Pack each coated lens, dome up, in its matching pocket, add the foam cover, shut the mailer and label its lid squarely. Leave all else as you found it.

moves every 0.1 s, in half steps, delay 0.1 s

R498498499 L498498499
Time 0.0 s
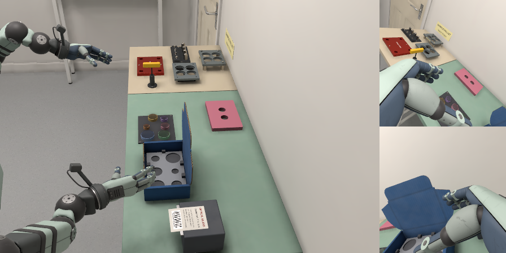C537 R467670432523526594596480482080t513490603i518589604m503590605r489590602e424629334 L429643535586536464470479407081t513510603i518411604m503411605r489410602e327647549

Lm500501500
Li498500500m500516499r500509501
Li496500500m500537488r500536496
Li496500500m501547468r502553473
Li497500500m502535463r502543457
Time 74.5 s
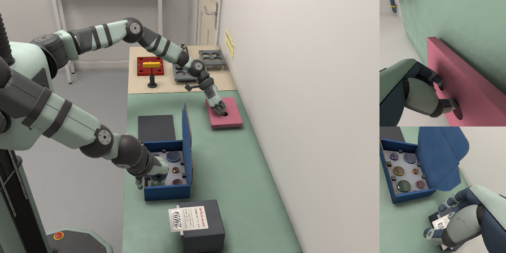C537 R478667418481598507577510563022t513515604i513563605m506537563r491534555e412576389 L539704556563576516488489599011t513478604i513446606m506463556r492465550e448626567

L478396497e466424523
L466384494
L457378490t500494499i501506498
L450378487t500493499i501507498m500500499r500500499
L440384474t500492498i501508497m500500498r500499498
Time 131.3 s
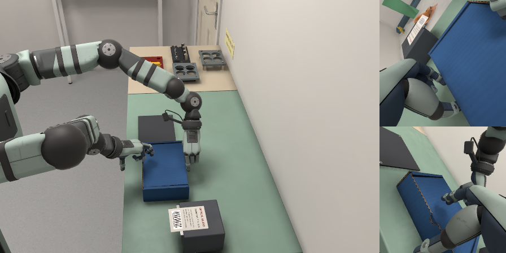C537 R463694467516597517583477551080t512489603i519587605m505590605r491534555e440614389 L504702473500600500490500600022t513485604i512437605m506464562r492466555e440624510

hold
R489486494502502501500t500508501i501498500m500497500 L504492506501500498500
R486472486505506504500t500511501i501495500m500494500 L511484517500500496500
R496472458515518518500t500513501i500492500m500491500 L503474533502498490500
R509480429525534531500t500511501i500493499m500490500 L492466550501498485500
R519488403535548543500t500511500m500489500 L486464557502500484500
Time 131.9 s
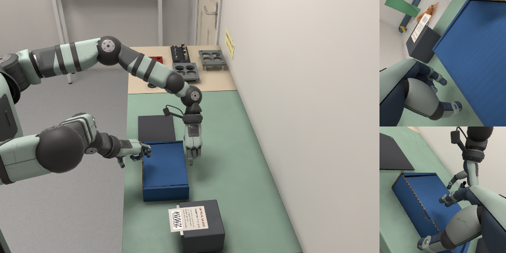C537 R463689457505596528593485533060t513504605i520576606m505579605r491534555e439611379 L505696481508600501489500599022t513485604i512437605m506464562r492466555e438620515

R524494389543558552500t500512500i500495499m500489500 L486466555502500484500
R526498390548562556500t500511500i500493500m500489500e476538361 L489470547503498486500
R521502401546562555500t500511500i500491500m500489500e468540379 L491478535502498490500
R517506414546562555500t500509500i500490500m500489500e464540401 L495488519
R514508426548564556500t500508500i500489500m500489500e461540415
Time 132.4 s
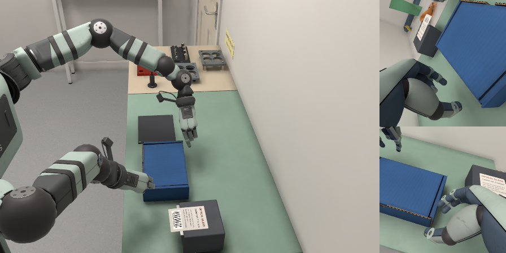C537 R468689434489575565595527484032t513519605i520566606m505563605r491534555e433620346 L504691491517599502489500599022t513485604i512437605m506464562r492466555e431614525

R514510428549564558500t500503500i500489500m500495500e459542425
R512510426547564558500t500503500i500495500m500495500e453538430
R512510426547564558500t500500499m500499500e450536435 L496498499
R511510425546562555500t500505499i500498499m500496499e449532443
R511510423546562555500t500501500i500498500m500499500e449532447
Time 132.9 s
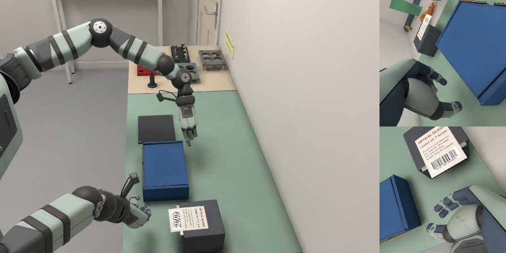C537 R473690416507536593547581465019t513524604i520556605m505556605r491534555e419629327 L504691491517599502489500599022t513485604i512437605m506464562r492466555e431613525

R511512423546562555500t500502500i500498500m500498500
R514512422546564555500t501506499i500496499m500496499r500500498
R516510433542562549500t500499500i500499500m500501500r501500500
R527512472530556534500i500501500m500501500
R539514510517548519500
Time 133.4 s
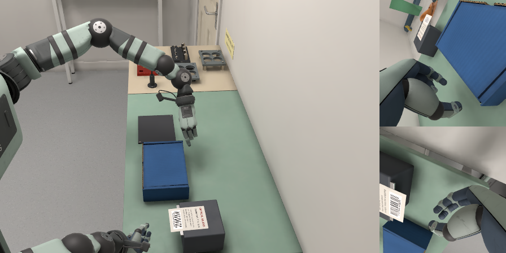C537 R479693398549513586491599491015t513526604i520554605m505554605r492534555e408635319 L504691491517599502489500599022t513485604i512437605m506464562r492466555e431614525

R536512528506534507500r500500501
R526508527502522501500
R512502515
R500500504 L496496499
hold
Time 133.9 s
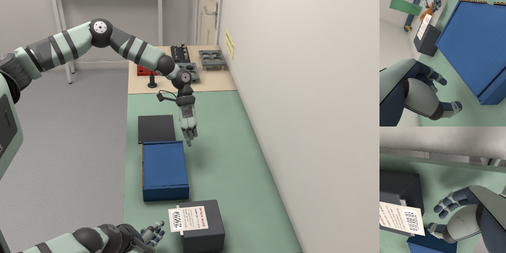C537 R486695403563512577487599496017t513525604i520555605m505554605r492534556e414638322 L504691491517599502489500599022t513485604i512437605m506464562r492466555e431614525

hold
hold
hold
R499498502 L497500501
L497500503
R497498501
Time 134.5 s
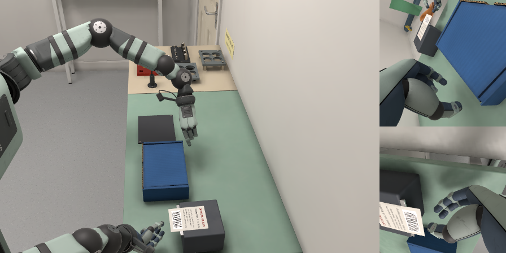C537 R486695403563512577487599496017t513525604i520555605m505554605r492534556e414638322 L504691491517599502489500599022t513485604i512437605m506464562r492466555e431614525

hold
hold
R505498508500506500500t500502500i500497500m500498500
R516496514500514500500t500504499i500498499m500498499r500500499
R524494522500518500500t500500501i500499500m500499500r499500500
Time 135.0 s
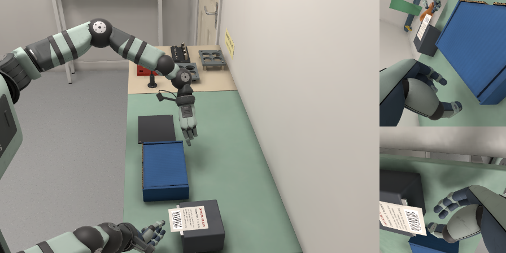C537 R488695405567512574486599496014t513526604i520553605m505553605r492534555e416638324 L504691491517599502489500599022t513485604i512437605m506464562r492466555e431614525

R527494525500520500500t500501500
R523494523500516500500t501507498i500497499m500497499r500500499
R515496516500512500500t500501500i500499500m500499500r501500500
R508498507t500504499i500499500m500499500
Rt499497501i500502501m500501501r500500501
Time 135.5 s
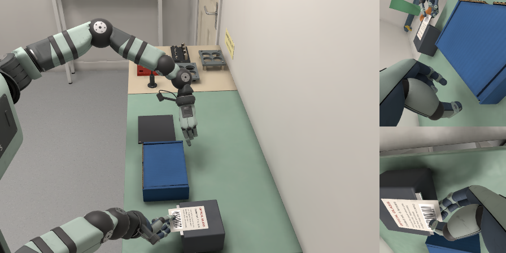C537 R494694409575512565486599498010t513529604i520552605m505551605r492534555e421638329 L504691492517599502489500599022t513485604i512437605m506464562r492466555e431614525

Rt500497501i500500501
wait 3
Rt500504500i500495500m500497500
Rt500505500i500494500m500495500
R497498501500502500500t500505500i500493499m500495500
Rt500505500i500493499m500495500
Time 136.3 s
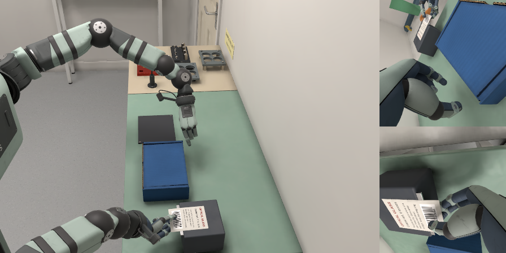C537 R494694409575512565486599498005t513530605i520547606m505548605r492534556e421638329 L504691491517599502489500599022t513485604i512437605m506464562r492466555e431614525

Rt500505500m500495500
Rt500505500m500495500
R498498499t500504498m500499499r500500499 L498498499
Rt500506497r500500497
Rt500507497i499497498m500497498
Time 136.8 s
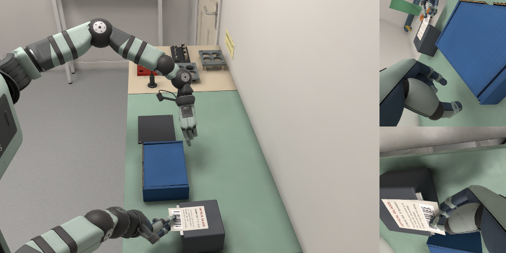C537 R494694409576512564486599498000t513533605i520543606m505544605r492534555e421638329 L504691491517599502489500599022t513485604i512437605m506464562r492466555e431614525

Rt500507498i499495498
Rm500496499r500500498
Rr500500498
R497492497
R495478496500498500500
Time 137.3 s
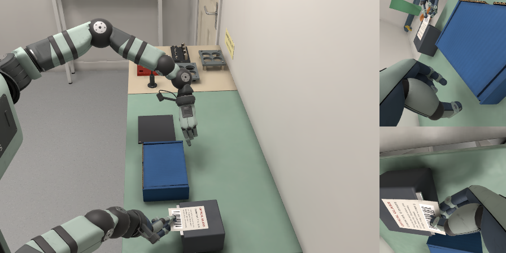C537 R494694409576512564486599498000t513534605i521543605m506543605r492534551e421638329 L504691491517599502489500599022t513485604i512437605m506464562r492466555e431614525

R491462495500496500500t501508498r500501499
R488446491500494500500e490482488
R484446509500494500500e499482497
R479460539499496504500
R474478569498500506500
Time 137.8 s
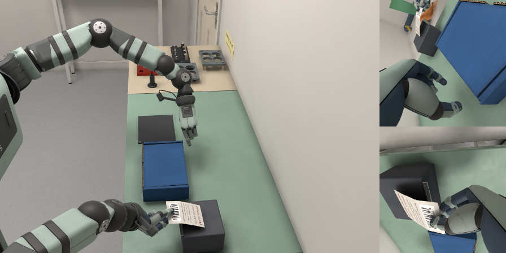C537 R491683410573512567485599498000t513534605i521542605m506543605r492535550e421633329 L504691491517599502489500599022t513485604i512437605m506464562r492466555e431614525

R473492586499502508500
R473500590499502508500
R473500590499504508500
R472502588499504508500
R472502588499504508500e544500582
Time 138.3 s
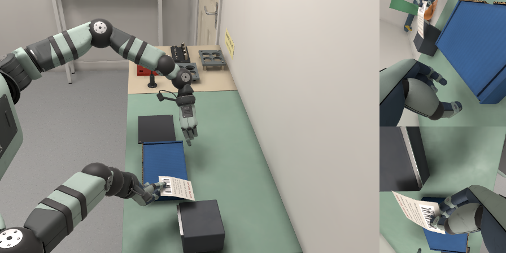C537 R485682433573519565478597497000t513534605i521542605m506543605r492535550e434630346 L504691492517599502489500599022t513485604i512437605m506464562r492466555e431614525

R473502590497504508500e539502591
R474502588497504508500
R472502588499504508500
R472500588500504506500
R476500576500502506500
